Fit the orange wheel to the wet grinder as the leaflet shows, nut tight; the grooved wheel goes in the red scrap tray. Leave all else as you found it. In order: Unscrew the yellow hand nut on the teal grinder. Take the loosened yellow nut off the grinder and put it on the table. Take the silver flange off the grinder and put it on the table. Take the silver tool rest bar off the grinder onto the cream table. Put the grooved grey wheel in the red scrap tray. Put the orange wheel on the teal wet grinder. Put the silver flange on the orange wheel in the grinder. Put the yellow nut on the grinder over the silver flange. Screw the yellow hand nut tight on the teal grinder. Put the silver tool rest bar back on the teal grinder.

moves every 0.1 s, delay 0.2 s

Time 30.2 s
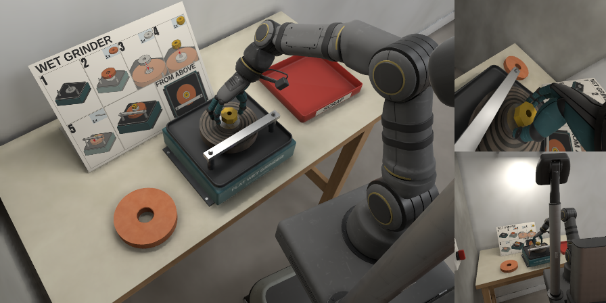C554 R502681409500600500405500468050t512508604i520571606m505570605e571603365

R501500501501551500500
R500499501501544500500
R499498500501538501500
R499498500501534501500
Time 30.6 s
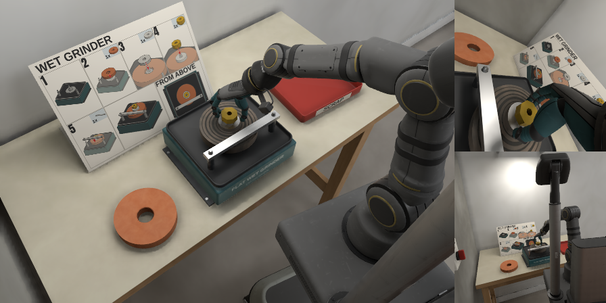C554 R502682409501600499407502537050t512508604i520571606m505570605e575599352

R499499500500534500500
R500499501500537500500
R500499502501540500500
R500498503502544500500
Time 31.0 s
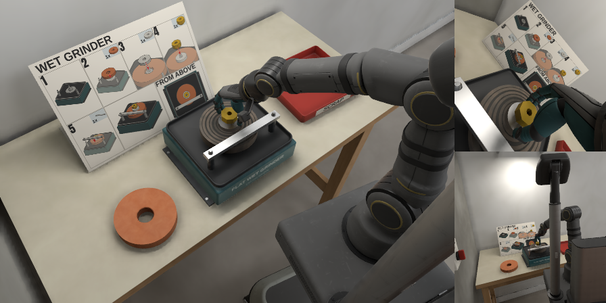C554 R502682408500600499431501573050t512508604i520571606m505570605e576598348

R500499503502552500500
R500499502501560500500
R500499501501565500500
R500499500501567500500
